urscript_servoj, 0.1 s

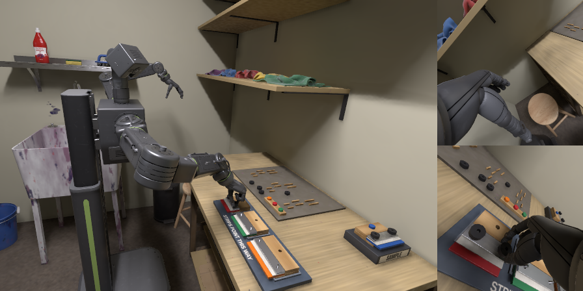R joints 100 88 -119 127 42 -54 67, 438 -358 58, 1 0 -100, 99 -17 1, 5, tips 2 26 105, 23 50 106, 6 37 59, -8 34 53, -18 33 47. L joints 38 119 -15 109 115 -69 10, 379 448 372, 0 0 -100, -100 0 0, 81, tips 13 10 103, 18 -89 104, 3 -90 105, -11 -90 102, -24 -88 86. Torso joints 666. Base. Camera 27 -1065 559, 39 87 -31, 92 -40 6
servoj([1.7410, 1.5315, -2.0834, 2.2248, 0.7382, -0.9498, 1.1736]) # right
rq_move(240) # right
set_thumb([0.002, 0.026, 0.105]) # right
set_index([0.023, 0.050, 0.106]) # right
set_middle([0.006, 0.037, 0.059]) # right
set_ring([-0.008, 0.034, 0.053]) # right
set_little([-0.018, 0.033, 0.047]) # right
servoj([0.6690, 2.0763, -0.2657, 1.8970, 2.0041, -1.2121, 0.1720]) # left
rq_move(0) # left
set_thumb([0.013, 0.010, 0.103]) # left
set_index([0.018, -0.089, 0.104]) # left
set_middle([0.003, -0.090, 0.105]) # left
set_ring([-0.011, -0.090, 0.102]) # left
set_little([-0.024, -0.088, 0.086]) # left
set_torso([0.666])
set_base([0.000, 0.000, 0.0000])

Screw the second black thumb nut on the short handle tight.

servoj([1.7407, 1.5318, -2.0838, 2.2258, 0.7373, -0.9506, 1.1745]) # right
rq_move(255) # right
set_thumb([0.014, 0.037, 0.103]) # right
set_index([0.017, 0.039, 0.101]) # right
servoj([0.6702, 2.0767, -0.2664, 1.8974, 2.0045, -1.2124, 0.1718]) # left
